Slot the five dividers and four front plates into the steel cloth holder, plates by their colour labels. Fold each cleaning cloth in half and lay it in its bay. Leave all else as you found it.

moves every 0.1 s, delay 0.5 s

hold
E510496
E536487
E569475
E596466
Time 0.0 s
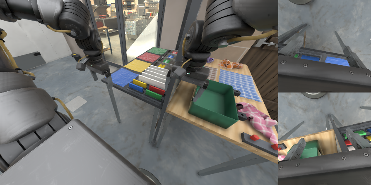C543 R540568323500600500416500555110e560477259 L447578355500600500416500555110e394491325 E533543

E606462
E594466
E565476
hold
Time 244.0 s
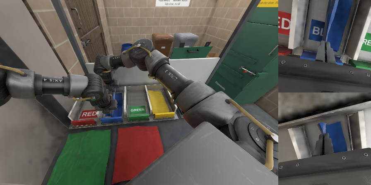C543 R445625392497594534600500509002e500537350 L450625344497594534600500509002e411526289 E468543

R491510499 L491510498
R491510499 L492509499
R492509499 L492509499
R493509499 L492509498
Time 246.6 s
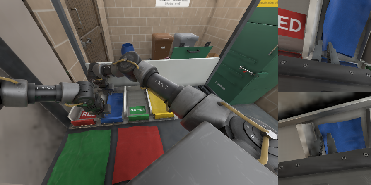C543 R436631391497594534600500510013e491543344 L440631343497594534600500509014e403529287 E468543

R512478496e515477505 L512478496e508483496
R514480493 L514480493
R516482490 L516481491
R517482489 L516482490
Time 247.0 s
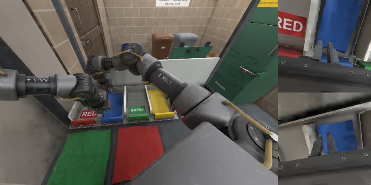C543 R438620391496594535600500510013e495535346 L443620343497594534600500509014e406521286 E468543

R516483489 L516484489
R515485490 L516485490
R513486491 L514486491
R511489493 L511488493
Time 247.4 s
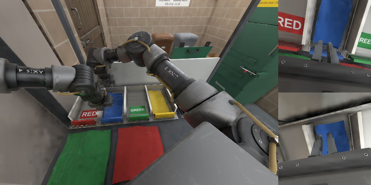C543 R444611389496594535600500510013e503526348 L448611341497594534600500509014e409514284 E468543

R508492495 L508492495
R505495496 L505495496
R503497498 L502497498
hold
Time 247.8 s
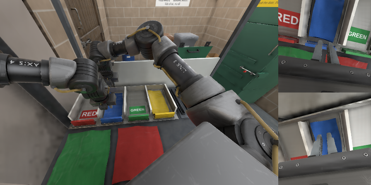C543 R450604385496594535600500510013e510520350 L455604337497594534600500509014e413509283 E468543

hold
hold
B497500504
B487500514
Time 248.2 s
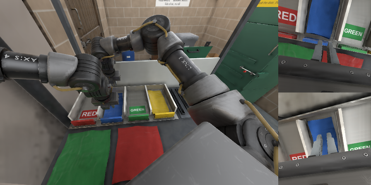C543 R453601383496594535600500510013e513518350 L458601334497594534600500509014e414507282 E468543

B473499530
R499497495 B459498545
R499495493501499500500 L500497493 B449498556
L500497494501499500500 B442497562
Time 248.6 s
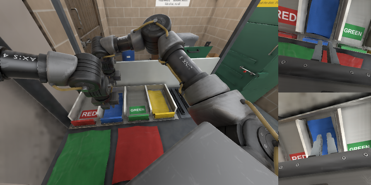C543 R454601383497594534600500510013e513518350 L458601334497594534600500509014e414507282 E468543

R501497498 B440496566
B440496566
B445497559
B452498551
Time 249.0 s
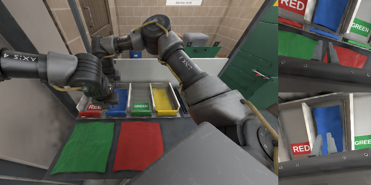C543 R453601382497594534599500510013e513518350 L458601334497594534600500509014e415507281 E468543

B464499539
R501501502 B478499524
B492500510
R501504506 L500503506
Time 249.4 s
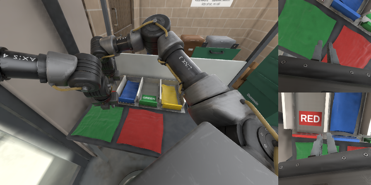C543 R453601383497594535599500510013e513518351 L458601335497594534599500510014e414507283 E468543

L500502504499501500500
hold
hold
hold
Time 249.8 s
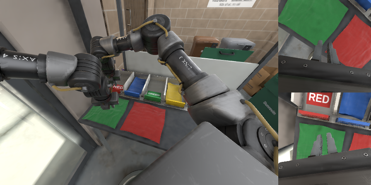C542 R453600383496594535599500510013e512518352 L458600335496594535599500510014e414507284 E468543

L500500500
hold
hold
R500500499
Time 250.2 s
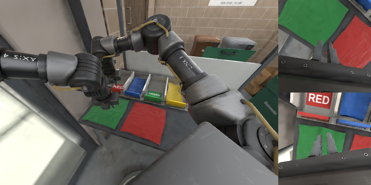C543 R454601383496594534599500510013e513518351 L458601335497594534600500509014e414507282 E468543

R500499499500500500537 L500499499500500500536
R500500499500501500500 L498500499500501500500
R499502500500502500500e496498497 L496502500500502500500
R498504501500503500500e493497496 L492504500500503500500
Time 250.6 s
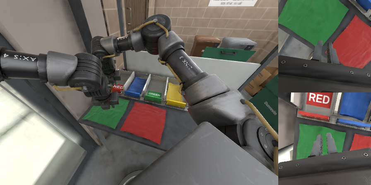C543 R454601383496594534599500510013e513518350 L458601334497594534600500509014e414507282 E468543

R496504500500505500500e491498495 L488504500500505500500
R496505500500507500500e489502495 L485505500500507500500
R495507500500508500500 L482507499500508500500
R495508500500510500500 L479509500500509500500
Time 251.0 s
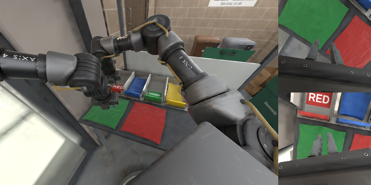C543 R453601383497594534600500509029e512518350 L457601335497594534600500508044e413507282 E468543

R494509500500510500500 L478509501500509499500
R494509499500510500500 L477509501500510499500
R494509499500510500500 L477509501500510500500
R494508499500510500500 L479508501501509500500
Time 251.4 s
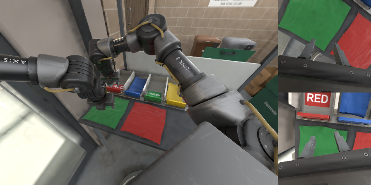C543 R452603383500594535600500500050e508518348 L451603335500594534600500499050e406509281 E468543

R494508498500509500500 L479508502501509500500
R495507498500508500500 L481507502500508500500
R496506499500507500500 L484506502500507500500
R497505499500505500500 L489505501500506500500
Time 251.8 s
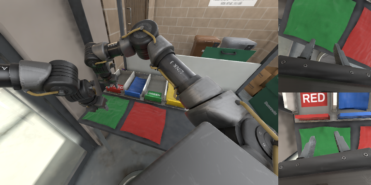C543 R449607383505594534599500485050e502522346 L442607335506594534599500484050e396513277 E468543

R498504499501504500500 L492503501500504500500
L495502500
R500500500500501500500
L500500500
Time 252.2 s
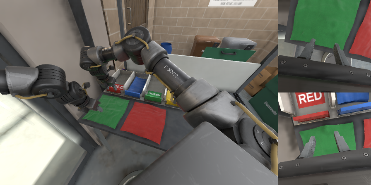C543 R447610382509594533596500472050e496526344 L434610336510594533596500473050e388516274 E468543

hold
hold
hold
R500503500 L500504500
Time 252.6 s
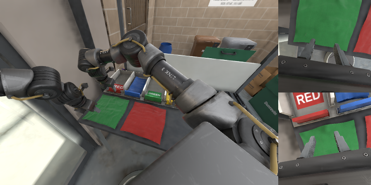C543 R446611382511594533595500469050e494528343 L431612336511594533595500469050e386517273 E468543

R500508500 L500508499
R500515500 L501514500
R500520500 L501519500e503510507
R500523500 L500524500
R500524501 L500525500
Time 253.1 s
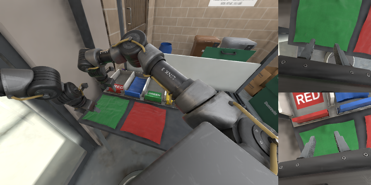C543 R446611382511594533595500469050e494528343 L431612336511594533595500469050e386517274 E468543

R500525500500499500500 L500525499
R500525500 L501524500
R500523500 L501523500500500501500
R500521500 L501521500
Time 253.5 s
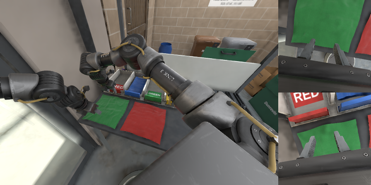C543 R446618382511594533595500469050e493533344 L432619336511594533595500469050e387522276 E468543

R501516500 L500516500
R501511500 L500511499
R500505500
L500501500
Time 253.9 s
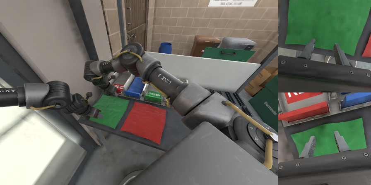C543 R447629382511594533595500469050e492541345 L432629336511594533595500469050e387530279 E468543

hold
hold
R500504500 L500504500
R500507499 L500507499499500499500
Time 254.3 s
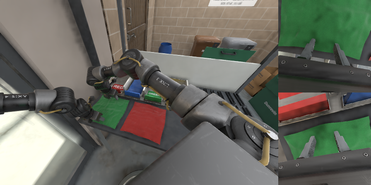C543 R447636382511594533595500469050e492544345 L432636336510594533595500469050e387534280 E468543

R500509499 L501509499
R500508500 L500508500
R500505500 L500505500
L500502500
hold
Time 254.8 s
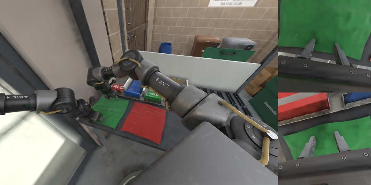C543 R446637382511594533595500469050e492546345 L432637336510594533595500469050e387536280 E468543

hold
R500501500500500500494 L500502500500500500494
hold
hold
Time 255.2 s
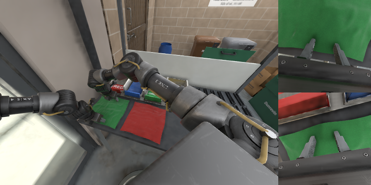C543 R446639382510594533595500470050e491547345 L432639336511594532595500469050e387537281 E468543

hold
R500501501499500500497
hold
R500501501500500500496 L500502500500500500493
hold
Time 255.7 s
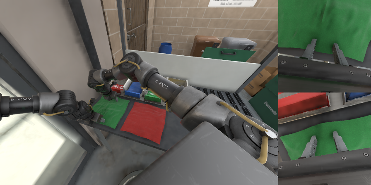C543 R446639382510594533595500470044e491547345 L432639336511594532595500469044e387537281 E468543

hold
hold
R500501500500500500494 L500502500499500500494
hold
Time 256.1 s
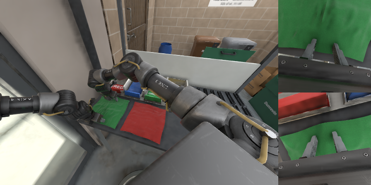C543 R446639382510594532595500470038e491547345 L432639336510594533595500469038e387537281 E468543

hold
hold
R500501500500500500494 L500502500500500499494
hold
L501502500500500500497
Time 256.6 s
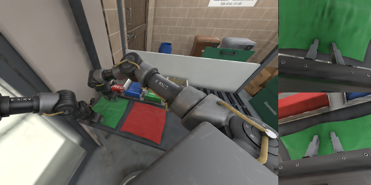C543 R446639382510594533595500470032e491547345 L432639336510594532595500469032e387537281 E468543

hold
L501502500
R500501501500500500494 L501502500500500499496
hold
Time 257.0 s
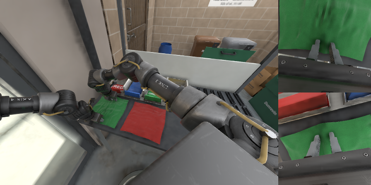C543 R446639382510594533595500470026e491547345 L432639336511594532595499469026e386537281 E468543

hold
L500502500499501500500
hold
hold
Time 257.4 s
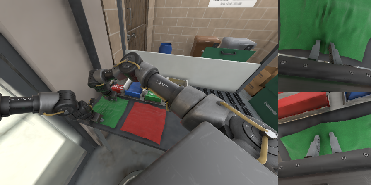C543 R446639382510594533595500470020e491547345 L432639336511594533595500470020e386537281 E468543

hold
hold
hold
hold
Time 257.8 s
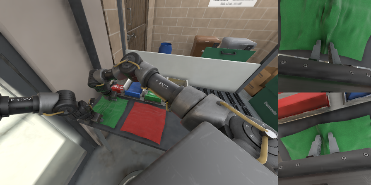C543 R446639382510594533595500470020e491547345 L432639337511594532595500469020e386537281 E468543

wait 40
R500501500500500500494 L501502500500500500494
hold
R500501501500500500494 L500502500500500500494
L500502500500500500497
R500501500500500500497
hold
hold
R500501500500500500494 L500502500499500500494
R500501500500500500494 L500502500499500500494
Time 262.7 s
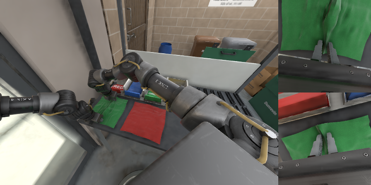C543 R446639382510594533595500470014e491547345 L432639337511594533595500469014e387537281 E468543

L500502500
hold
hold
hold
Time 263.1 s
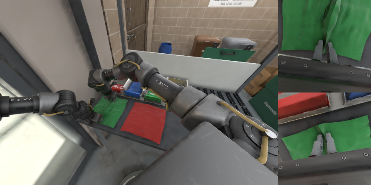C543 R446639382510594533595500470005e491547345 L432639337511594533595500469005e387537281 E468543

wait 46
R500499501 L500500500
R500496501 L500497500
R500492501 L500493500500500500495
R500489500 L500489500
R500486499 L500486500e500487497
R500483500 L500483499e501485497
R500481500 L500481499e500484496
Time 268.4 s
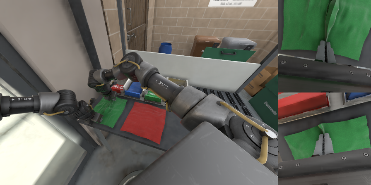C543 R446639382510594533595500470002e492546345 L432639336511594532595500469003e387537281 E468543

R500478500 L500478500e499484495
R500477500 L500477500e499483494
R500478500 L500478500e500483494
R500478500 L500477500e500483494
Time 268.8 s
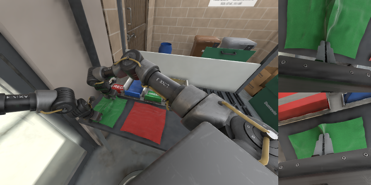C543 R446634382510594533595500470002e493542345 L432634336511594532595500469002e387532280 E468543

R500477500 L500477500e500484494
R501477500 L500478500e500484494
R501477500e501482495 L500478500e501484494
R500478500e499480493 L500478500e501485493
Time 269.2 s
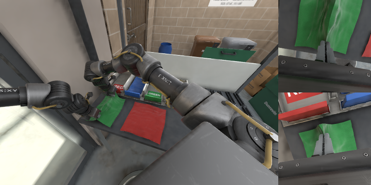C543 R446625382510594533595500470002e494536345 L432625336511594532595500469002e387525277 E468543

R500478500e499480492 L500477500e501485493
R500477499e500482493 L500477500e501485494
R500477499 L500478500e501485493
R500478500 L501478500e501486493
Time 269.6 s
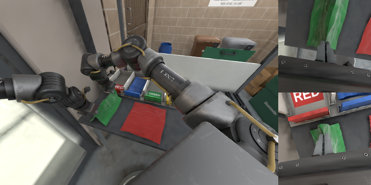C543 R447615382510594533595500470002e495529344 L432615336511594532595500469002e387518275 E468543

R500478500 L500477500e502486493
R500477500e499485492 L500477500e502486492
R500477500e498483490 L500478500e502486492
R500479500e499485491 L500480500e502488493
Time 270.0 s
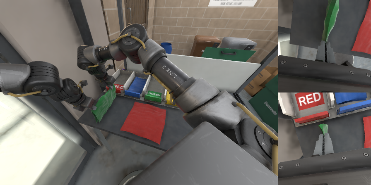C543 R447605382510594533595500470002e495521341 L432605336511594532595500469002e388512272 E468543

R500483500e499489494 L500483500e502490494
R500486500 L500486500
R500489500 L500488501
R500491500 L500491500
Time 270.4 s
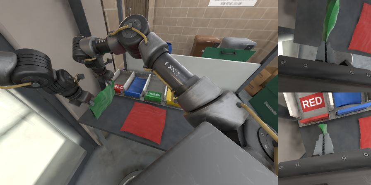C543 R446596382510594533595500470002e495515338 L432596336511594532595500469002e389506268 E468543

R500494500 L500494500
R500496500 L500497500
L501499500
hold
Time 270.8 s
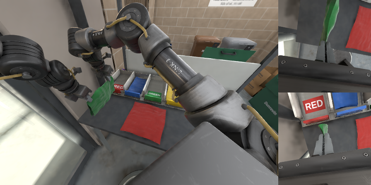C543 R446589382510594533595500470002e495511336 L432589336511594532595500469002e389502266 E468543

hold
hold
hold
hold
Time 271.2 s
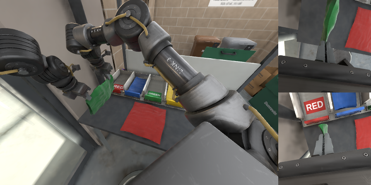C543 R446586382510594533595500470002e495510335 L431587337511594532595500469002e390501266 E468543

hold
hold
hold
hold
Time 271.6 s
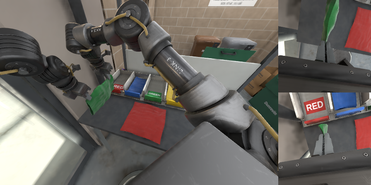C543 R446586382510594533595500470002e495510335 L432587337511594532595500469002e390501266 E468543

hold
hold
hold
B503500494
